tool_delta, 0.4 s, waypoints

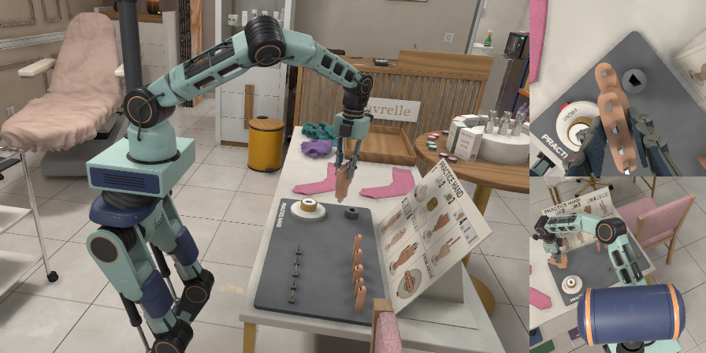R 286 514 1176, 0 100 0, 82 0 -58, 29. Base. Camera 693, 2 42 91, 100 -5 0

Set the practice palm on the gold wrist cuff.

R475456489501499567472 B500500500
